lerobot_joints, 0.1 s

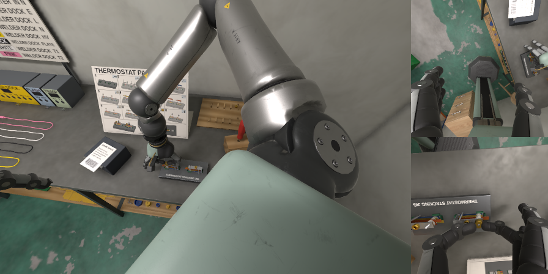R joints -64 143 41 125 -51 -1 137, 420 -217 53, 1 1 -100, 86 52 1, 7, tips 0 -14 130, 23 78 145, 0 11 131, -23 84 143. L joints 146 28 -110 121 -71 45 -88, 398 103 361, 0 0 -100, 0 -100 0, 126, tips 0 76 145, 23 -74 147, 0 -74 147, -23 -74 147. Torso joints 738. Base. Head -52 52. Camera 101 -60 638, 38 -48 -79, -79 -62 0
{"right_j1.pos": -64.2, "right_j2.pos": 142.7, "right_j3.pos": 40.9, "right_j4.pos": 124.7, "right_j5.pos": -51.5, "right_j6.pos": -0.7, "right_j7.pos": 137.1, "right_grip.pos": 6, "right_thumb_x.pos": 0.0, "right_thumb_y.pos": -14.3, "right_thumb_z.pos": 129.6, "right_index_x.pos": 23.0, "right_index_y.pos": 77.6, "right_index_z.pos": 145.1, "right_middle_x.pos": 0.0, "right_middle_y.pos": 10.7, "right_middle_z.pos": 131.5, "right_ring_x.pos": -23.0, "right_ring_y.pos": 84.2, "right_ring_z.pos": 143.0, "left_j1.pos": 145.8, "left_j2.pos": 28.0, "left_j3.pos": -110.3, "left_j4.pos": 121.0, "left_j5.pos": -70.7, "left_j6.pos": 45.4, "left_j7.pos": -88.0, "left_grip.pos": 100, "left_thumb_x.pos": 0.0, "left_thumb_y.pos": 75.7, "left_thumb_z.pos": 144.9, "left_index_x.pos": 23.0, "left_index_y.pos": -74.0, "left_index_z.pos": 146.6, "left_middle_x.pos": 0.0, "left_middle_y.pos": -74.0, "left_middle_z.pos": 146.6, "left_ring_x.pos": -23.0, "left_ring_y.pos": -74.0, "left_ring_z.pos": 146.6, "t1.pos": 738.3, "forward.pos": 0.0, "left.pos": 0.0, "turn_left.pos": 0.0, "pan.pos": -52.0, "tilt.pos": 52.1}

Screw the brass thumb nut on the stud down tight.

{"right_j1.pos": -64.4, "right_j2.pos": 142.6, "right_j3.pos": 41.0, "right_j4.pos": 124.7, "right_j5.pos": -51.5, "right_j6.pos": -0.8, "right_j7.pos": 138.5, "right_grip.pos": 0, "right_thumb_x.pos": 0.0, "right_thumb_y.pos": 0.7, "right_thumb_z.pos": 119.5, "right_index_x.pos": 23.0, "right_index_y.pos": 77.7, "right_index_z.pos": 145.0, "right_middle_x.pos": 0.0, "right_middle_y.pos": -12.6, "right_middle_z.pos": 115.2, "right_ring_x.pos": -23.0, "right_ring_y.pos": 88.0, "right_ring_z.pos": 140.2, "left_j1.pos": 145.8, "left_j2.pos": 28.0, "left_j3.pos": -110.3, "left_j4.pos": 121.0, "left_j5.pos": -70.7, "left_j6.pos": 45.4, "left_j7.pos": -88.0, "left_grip.pos": 100, "left_thumb_x.pos": 0.0, "left_thumb_y.pos": 75.7, "left_thumb_z.pos": 144.9, "left_index_x.pos": 23.0, "left_index_y.pos": -74.0, "left_index_z.pos": 146.6, "left_middle_x.pos": 0.0, "left_middle_y.pos": -74.0, "left_middle_z.pos": 146.6, "left_ring_x.pos": -23.0, "left_ring_y.pos": -74.0, "left_ring_z.pos": 146.6, "t1.pos": 738.3, "forward.pos": 0.1, "left.pos": 0.2, "turn_left.pos": 0.0, "pan.pos": -51.9, "tilt.pos": 52.1}
